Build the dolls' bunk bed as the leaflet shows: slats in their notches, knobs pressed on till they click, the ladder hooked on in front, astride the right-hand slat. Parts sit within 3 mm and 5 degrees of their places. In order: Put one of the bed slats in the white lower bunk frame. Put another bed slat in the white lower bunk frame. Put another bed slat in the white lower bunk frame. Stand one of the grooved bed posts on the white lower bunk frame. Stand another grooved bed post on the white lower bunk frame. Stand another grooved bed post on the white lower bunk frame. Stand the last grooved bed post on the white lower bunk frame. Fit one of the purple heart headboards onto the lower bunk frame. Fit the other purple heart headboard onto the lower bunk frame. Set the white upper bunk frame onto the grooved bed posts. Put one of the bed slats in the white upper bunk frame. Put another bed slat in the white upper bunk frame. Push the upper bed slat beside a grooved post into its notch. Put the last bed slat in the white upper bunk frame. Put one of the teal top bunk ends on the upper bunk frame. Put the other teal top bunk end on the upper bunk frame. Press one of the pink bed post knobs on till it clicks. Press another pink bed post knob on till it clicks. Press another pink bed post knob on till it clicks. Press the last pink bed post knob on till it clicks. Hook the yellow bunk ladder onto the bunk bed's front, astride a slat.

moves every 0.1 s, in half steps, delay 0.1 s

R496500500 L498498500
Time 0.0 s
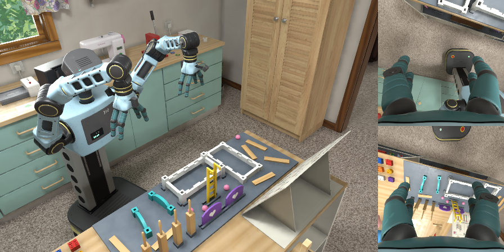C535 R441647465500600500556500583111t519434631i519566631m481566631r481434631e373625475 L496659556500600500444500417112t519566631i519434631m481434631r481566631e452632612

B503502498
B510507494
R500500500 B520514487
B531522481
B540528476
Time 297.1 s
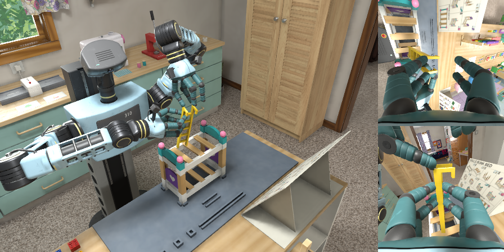C535 R488639459585513551547524415005t519486630i519507629m481510630r481488630e370641404 L497620458530590468559456432049t518533631i519468631m481469631r481533631e498607541

Lm500507499
hold
Lm500506499
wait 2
L494494500500500504500m500505498
L494494500502500508500
L492494498506498510500
Ri499473483m499469480r499531481 L492496498506498510500m500505498
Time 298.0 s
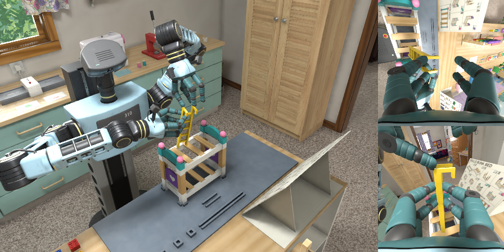C535 R488639459585513551547524415005t519486630i519508629m481510630r481488630e370641404 L497620458528591469559458431049t518533631i519468631m481469631r481533631e498607540

L492496498506498510500m500504498
L492494498506500510500
L492494498504500510500
L492494498504500510500m500503499
Lm500502499
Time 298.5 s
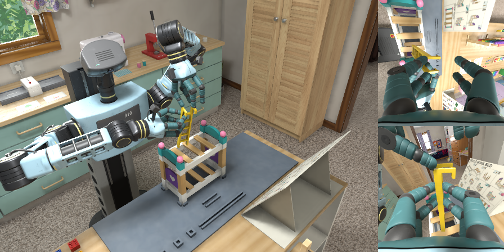C535 R488639459585514551547524415005t519486630i519507629m481510630r481488630e370641404 L497621457525593474560464429049t518533631i519468631m481470631r481533631e497607537

L492494500502498508500
Ri499475483m499472481r499527483 Lm500501499
Lm500498500
Rt500516492i500478485m500475483r500524484 Lm500495501
Lm500494501
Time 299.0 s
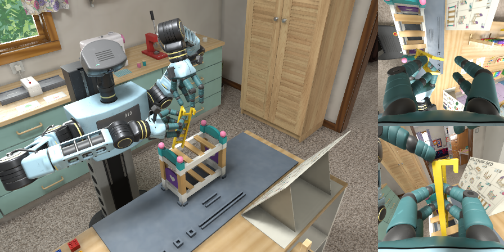C535 R488641459585514551547525415000t519492628i519502627m481504628r481495628e371641404 L496620457522595476562467428049t518533631i519468631m481474629r481533631e496607535

Rt500498503i500508504m500506503r500498503 Lm500493501
Lm500492502
Rt500500502r500500502 Lm500491502
Rt500497501r500503501 Lm500492502
Rt500501500i500499500m500498500r500501500 Lm500492501
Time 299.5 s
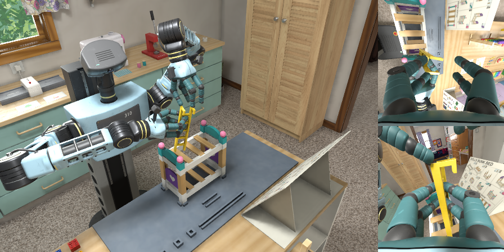C535 R488640459585514551547525415003t518490631i519509631m481510631r481493631e371641404 L496620457521595476562468429049t518533631i519468631m481470630r481533631e497607535

R498500504t500501499m500499499r500499499
R498502504t500501499i500499499m500501499r500497499 Lm500493501
Rt500498499i500502499m500503500r500495500
Rt500496499i500504499m500506500r500494500
R496500500498502500500t500490500i500510500m500510501r500489501 Lm500495500
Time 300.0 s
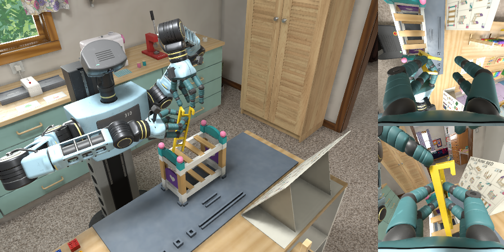C535 R488641460585514551547525415007t518487631i519511630m481511631r481491630e371640404 L496620457521595475562467429049t518533631i519468631m481466632r481533631e497607535

R494498498494504500500t500490500m500509500r500490501 Lm500496500
R488496498490512500500t500492500m500506500 Lm500498500
R482494496484518500500t500499500i500503501
R478490493482522500500t500502500 Lm500501500
R478484491480522499500t500503500r500499500
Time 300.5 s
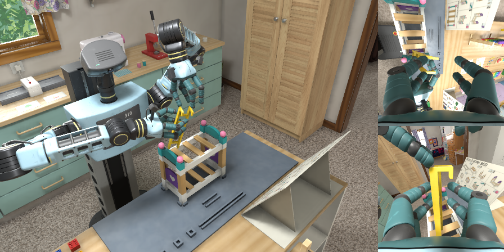C535 R487640459588517545542520411027t518477631i519520631m481521631r481480631e368635406 L496620457521595476562468429049t518533631i519468631m481463632r481533631e497607535

R486478494486516502500 Lm500502500
R494476496 Lm500502499
R500476496 Lm500502499
R504480498 Lm500502499
Lm500502500
